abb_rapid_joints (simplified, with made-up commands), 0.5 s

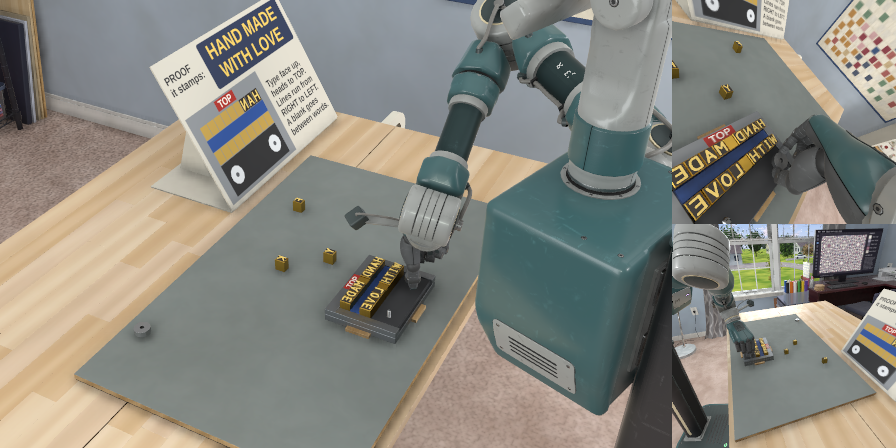R joints 103 24 -127 135 -117 96 -16, 377 -104 50, 3 -2 -100, 64 -77 3, 10, tips 14 28 124, 15 62 125, 7 44 72, -10 40 64, -21 39 58. Torso joints 750. Camera -283 707 885, 59 -57 -58, -70 -72 0
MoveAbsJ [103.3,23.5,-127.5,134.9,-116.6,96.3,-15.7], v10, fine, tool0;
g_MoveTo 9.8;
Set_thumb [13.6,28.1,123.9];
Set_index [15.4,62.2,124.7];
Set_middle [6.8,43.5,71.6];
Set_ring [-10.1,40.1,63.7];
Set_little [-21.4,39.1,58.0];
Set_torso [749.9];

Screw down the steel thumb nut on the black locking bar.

MoveAbsJ [98.8,21.8,-119.7,115.0,-82.6,99.9,16.8], v200, fine, tool0;
g_MoveTo 0.0;
Set_thumb [13.7,32.1,122.7];
Set_index [15.8,59.8,124.0];
Set_middle [6.8,43.5,68.7];
Set_ring [-10.0,40.1,61.8];
Set_little [-20.2,39.7,55.0];
Set_torso [751.3];
